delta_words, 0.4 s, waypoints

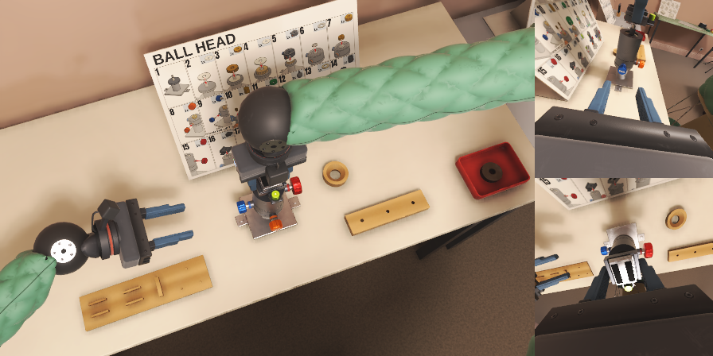R 3 751 304, 0 100 0, 94 1 34, 51. L -159 827 245, 88 34 32, 34 0 -94, 45. Camera 950, 0 93 37, 100 0 0

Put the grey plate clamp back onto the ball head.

R down 3 close 13 L right 0
